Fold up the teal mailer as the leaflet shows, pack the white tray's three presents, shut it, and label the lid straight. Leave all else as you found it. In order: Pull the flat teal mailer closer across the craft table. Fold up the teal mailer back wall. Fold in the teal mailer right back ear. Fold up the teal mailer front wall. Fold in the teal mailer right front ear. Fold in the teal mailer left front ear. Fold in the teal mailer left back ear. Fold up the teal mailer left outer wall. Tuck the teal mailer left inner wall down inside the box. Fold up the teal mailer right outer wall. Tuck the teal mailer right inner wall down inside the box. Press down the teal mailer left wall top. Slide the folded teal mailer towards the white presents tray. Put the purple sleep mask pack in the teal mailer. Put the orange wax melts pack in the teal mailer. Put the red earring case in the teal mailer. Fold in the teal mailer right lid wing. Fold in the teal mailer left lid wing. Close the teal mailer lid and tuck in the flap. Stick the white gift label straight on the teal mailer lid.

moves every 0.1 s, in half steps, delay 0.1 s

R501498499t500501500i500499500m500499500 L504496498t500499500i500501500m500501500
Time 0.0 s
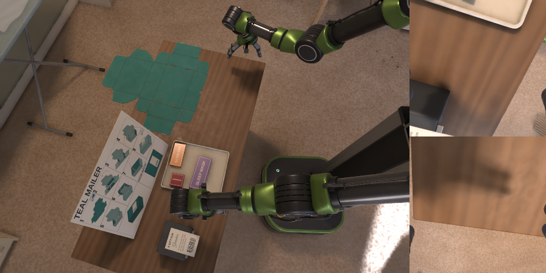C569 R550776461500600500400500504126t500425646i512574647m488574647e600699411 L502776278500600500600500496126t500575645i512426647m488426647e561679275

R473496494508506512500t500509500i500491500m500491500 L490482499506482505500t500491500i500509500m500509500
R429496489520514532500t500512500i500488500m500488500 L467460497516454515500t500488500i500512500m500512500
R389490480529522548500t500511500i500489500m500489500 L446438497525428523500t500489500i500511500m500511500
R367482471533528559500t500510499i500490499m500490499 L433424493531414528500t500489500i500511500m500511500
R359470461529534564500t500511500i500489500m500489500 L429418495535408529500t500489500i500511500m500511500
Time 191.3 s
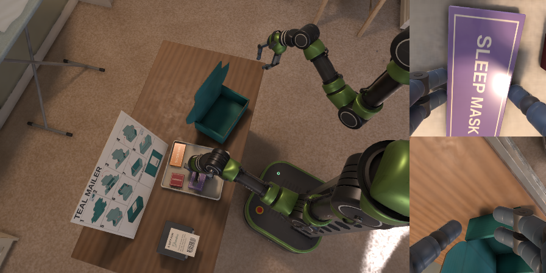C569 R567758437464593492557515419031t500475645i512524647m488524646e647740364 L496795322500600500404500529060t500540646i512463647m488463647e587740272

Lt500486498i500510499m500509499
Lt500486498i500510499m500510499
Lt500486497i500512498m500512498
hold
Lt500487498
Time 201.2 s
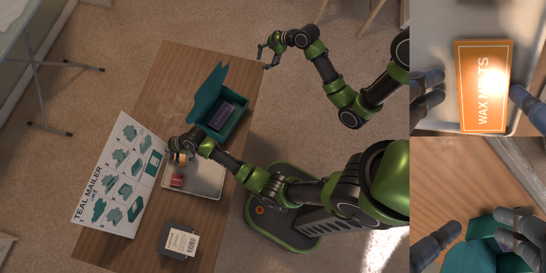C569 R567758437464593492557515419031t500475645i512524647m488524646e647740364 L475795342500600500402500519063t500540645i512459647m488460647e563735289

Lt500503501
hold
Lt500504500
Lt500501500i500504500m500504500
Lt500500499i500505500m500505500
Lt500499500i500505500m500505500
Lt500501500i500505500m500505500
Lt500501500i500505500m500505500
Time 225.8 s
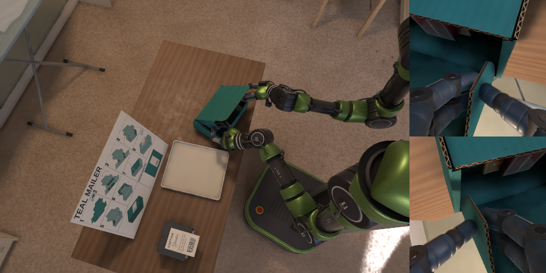C569 R541772406417551522462476411003t500491644i512510647m488512646e666737362 L513773365449551569431525431000t500508644i512494646m488494646e592739262

Rt500486501i500511500m500509501
Rt500486501
Rt500488501
Rt500497500
Rt500502500
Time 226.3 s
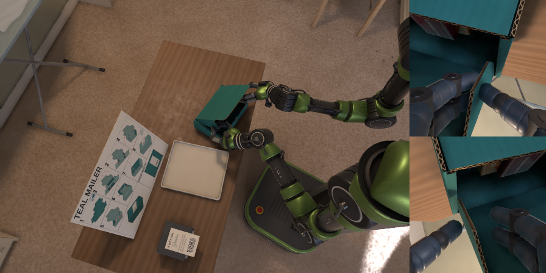C569 R541772406417551522462476411029t500474645i512521647m488520647e666737362 L513772366449551569431525432000t500508644i512494646m488494646e592739262

Rm500501500
R510494498
R528484493
R545474489 Li500517491
R557466485
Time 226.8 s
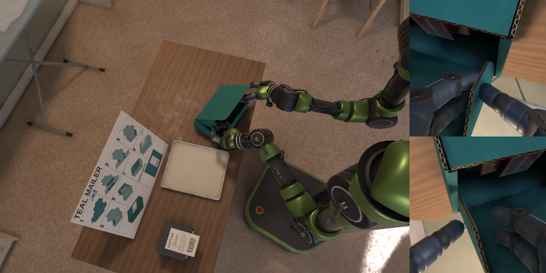C569 R544771405417551522462476411026t500477645i512521647m488521647e669737362 L513772366449551570431525432000t500508643i512494646m488494646e592739262

R562458494490508505500
R569450514474524514500
R562434527456540525500
R544414523443550530500
R517398510438556533500
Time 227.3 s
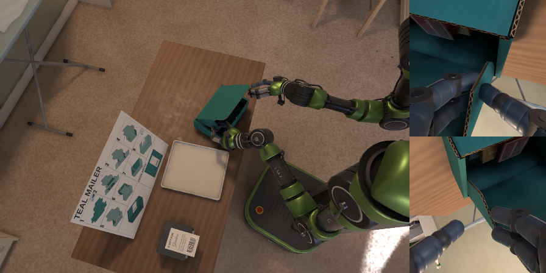C569 R556760407416547527452456424026t500478645i512521647m488521647e677734358 L513773366449551570431525432000t500508644i512494646m488494646e592739262

R493390493438556533500
R476396473438558533500
R465414446436556531500
R459440423435556533500
R459474403435556533500 Lt500486494i500517490
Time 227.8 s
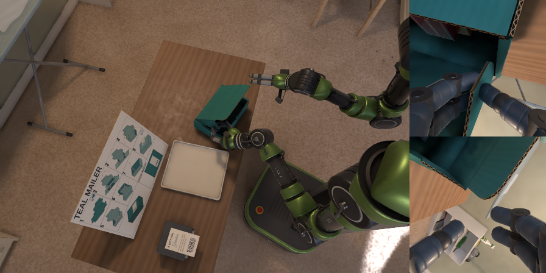C569 R552742402418542540445421471026t500478645i512521647m488521647e667737363 L513773366449551570431524432000t500508643i512494646m488494646e592739262

R461502391435556533500
R463520386435556533500
R466528404445550528500
R465528444461534519500
R464528483
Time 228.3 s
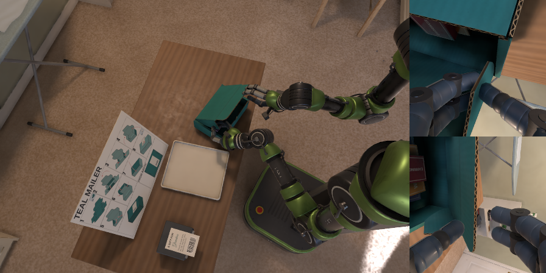C569 R544744384426543552462410521026t500478645i512521647m488521647e657739368 L513773366449551570431525432000t500508644i512495645m488494646e592739262

R462526509
R468520517
R478512512
hold
hold
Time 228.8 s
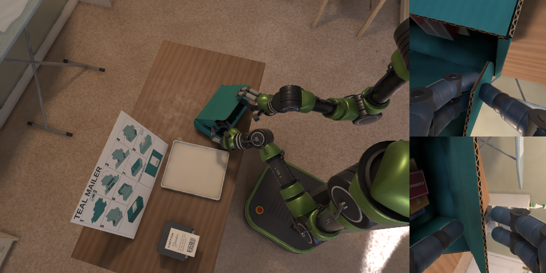C569 R539747386427544552464410525026t500478645i512521647m488521647e653740367 L513773366449551570431525432000t500508644i512495645m488494646e592739262

hold
R503500500
hold
Rt500504500i500495500m500494500
hold
Rt500504500i500495500m500494500
Rt500504500i500495500m500494500
Rt500504500i500495500m500494500
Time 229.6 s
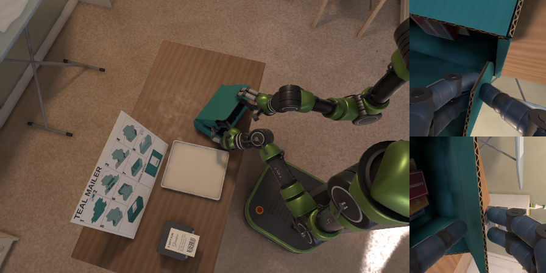C569 R539748386427544552464410525017t500482645i512516647m488515647e653740367 L513773366449551570431525432000t500508644i512495645m488494646e592739262

Rt500504500i500495500m500494500
Rt500504501i500494500m500494500
Rt500504501i500494500m500494500
Rt500505500i500494500m500495500
Rt500506499i500495499m500499499
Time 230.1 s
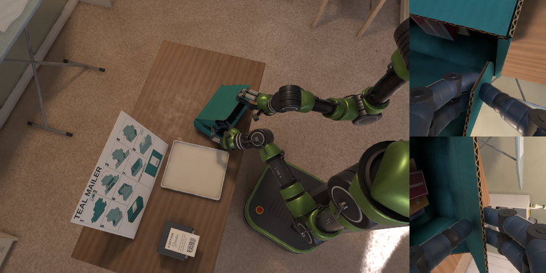C569 R539747386427544552464410525003t500488646i512509647m488508648e653740367 L513773365449551570431525432000t500508644i512495645m488494646e592739262

Rt500502500i500498500m500497499
Rt500506497i500496498m500493497
Rt500511494i500491495m500488495
Rt500515492i500488494m500486494
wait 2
Lt500492497i500510495m500508496
Lt500499500i500501500m500501500
Lt500501500i500499500m500499500
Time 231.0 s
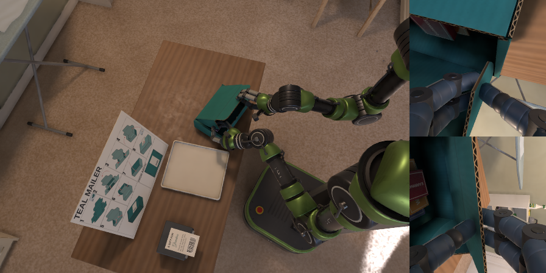C569 R539748386427544552464410525000t500491645i512506646m488506647e653740367 L513773366449551570431525432000t500509644i512494646m488492646e592739262

Lt500503500i500498500m500498500
Lt500504499i500497499m500497499
Lt500508500i500491500m500491500
Lt500513501i500488501m500489500
Lt500513502i500489501m500490501
Lt500506501
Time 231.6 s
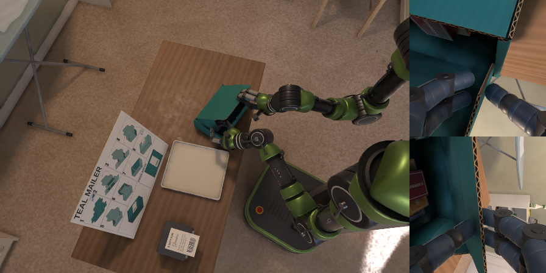C569 R538748386427544552464410525000t500491645i512506646m488506647e653740367 L513773366449551570431525432020t500520644i512484646m488483646e592739262

Lt500500501
hold
Lt500498500
L508492491
L520480475
L532470459
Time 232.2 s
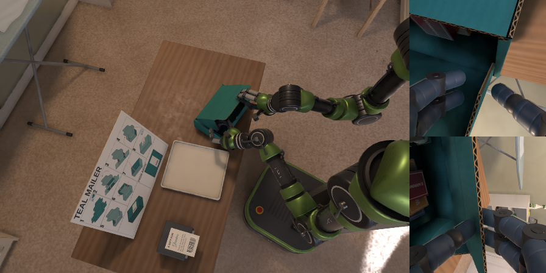C569 R538748386427544552464410525000t500491645i512506646m488506647e653740367 L514772365449551570431525432026t500522645i512479646m488479647e593739261

L539462449
L541460443
L541458443
L530460441
L503462435
